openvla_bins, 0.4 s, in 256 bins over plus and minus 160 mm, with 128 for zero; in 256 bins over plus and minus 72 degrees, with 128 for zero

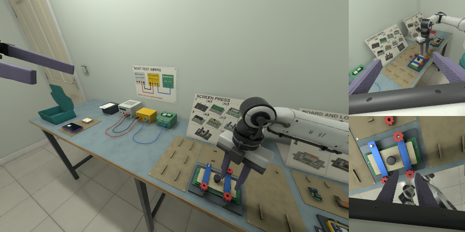R 192 219 397, 0 88 47, 63 37 -68, 40. L -268 -98 253, 89 22 39, 27 43 -86, 128. Base. Camera 506, 0 -88 -48

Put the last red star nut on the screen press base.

131 121 143 128 98 112 81 128 128 128 128 128 128 255 128 128 128
